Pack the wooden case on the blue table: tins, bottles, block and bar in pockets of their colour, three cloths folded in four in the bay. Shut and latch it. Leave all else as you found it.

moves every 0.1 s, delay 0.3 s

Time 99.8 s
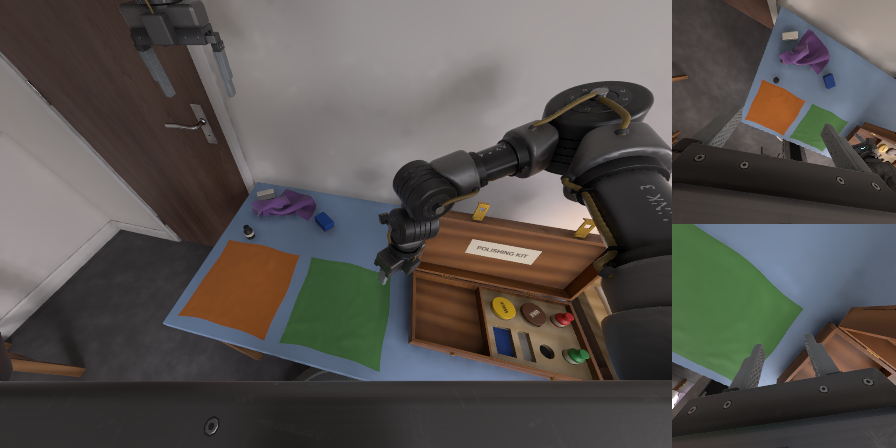C552 R533641320500600499582500557056e587545330 L431549371500600500600500500110e425489308 E500552

R497500502
hold
hold
hold
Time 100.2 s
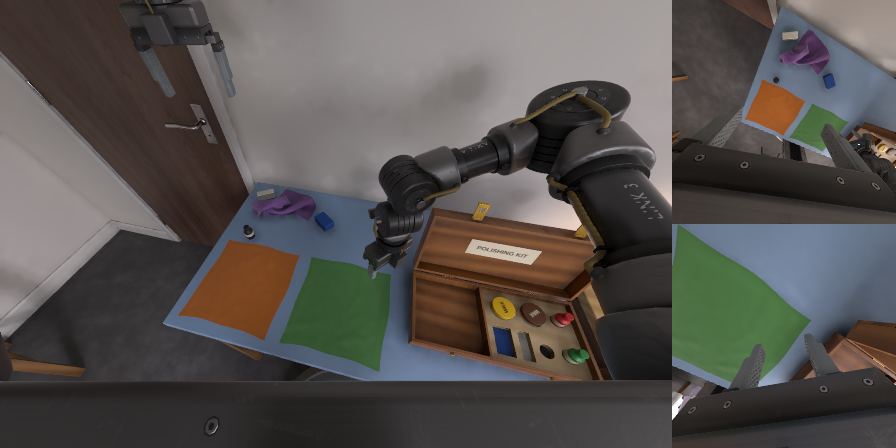C552 R528641323500600499583500556056e582545331 L431549371500600500600500500110e425489308 E500552

B500500503
B500500512
B500500526
L498500499 B500500540
L496500499 B500500552
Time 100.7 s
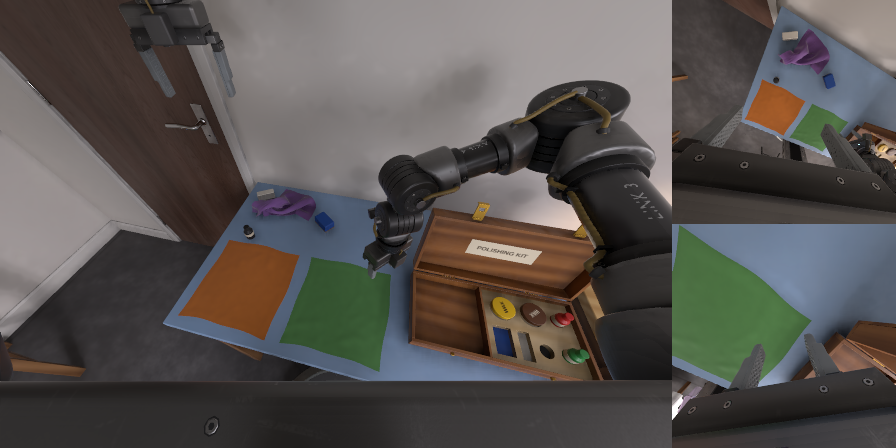C552 R528641323500600500583500556056e581545331 L431549371500600500600500500110e425489308 E500552

R498499500 L496500499 B500500562
R498500500 B500500571
B500500576
B500500579
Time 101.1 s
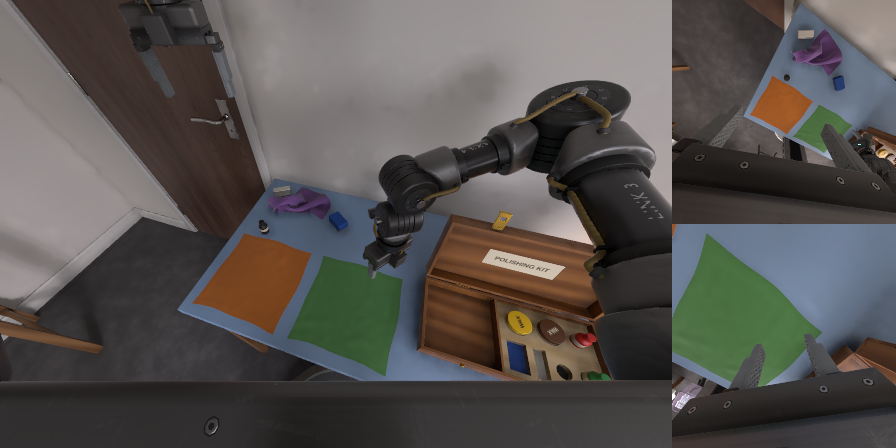C552 R528641323500600500583500556056e579545333 L430549371500600500600500500110e422489306 E500552

L499500499 B500500580
B500500578
R500499500 B500500575
L501499499 B500500568
